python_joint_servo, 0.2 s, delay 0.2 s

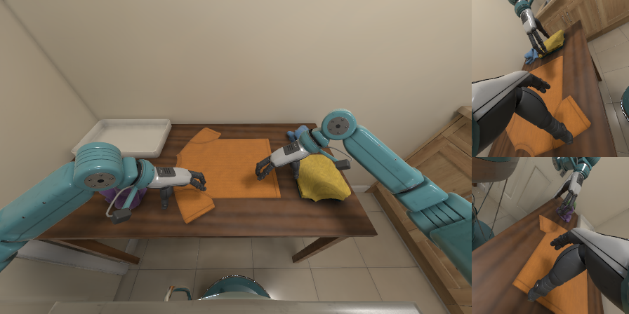R joints 52 39 -42 107 84 -83 -40, 437 -135 933, 0 0 -100, 0 100 0, 96, tips 15 -12 123, 21 106 124, 4 106 125. L joints 35 51 -36 137 62 -76 4, 368 150 932, 0 0 -100, -53 85 0, 96, tips 15 12 123, 21 -106 124, 4 -106 125. Torso joints 300. Base. Head 0 49. Camera 149 0 1353, 66 0 -75, 0 -100 0
right.servo_j([0.906, 0.688, -0.736, 1.868, 1.473, -1.448, -0.696])
right.gripper.move(0.096)
right.move_thumb(0.015, -0.012, 0.123)
right.move_index(0.021, 0.106, 0.124)
right.move_middle(0.004, 0.106, 0.125)
left.servo_j([0.615, 0.897, -0.622, 2.389, 1.075, -1.327, 0.077])
left.gripper.move(0.096)
left.move_thumb(0.015, 0.012, 0.123)
left.move_index(0.021, -0.106, 0.124)
left.move_middle(0.004, -0.106, 0.125)
torso.move(0.300)
base.move(0.000, 0.000, 0.000)
head.move(-0.001, 0.849)

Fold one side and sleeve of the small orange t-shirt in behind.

right.servo_j([0.879, 0.686, -0.746, 1.855, 1.455, -1.424, -0.721])
right.gripper.move(0.072)
right.move_thumb(0.015, 0.005, 0.124)
right.move_index(0.021, 0.088, 0.125)
right.move_middle(0.004, 0.090, 0.125)
left.servo_j([0.578, 0.896, -0.639, 2.376, 1.036, -1.294, 0.061])
left.gripper.move(0.071)
left.move_thumb(0.015, -0.006, 0.124)
left.move_index(0.021, -0.088, 0.125)
left.move_middle(0.004, -0.090, 0.125)
head.move(0.001, 0.850)
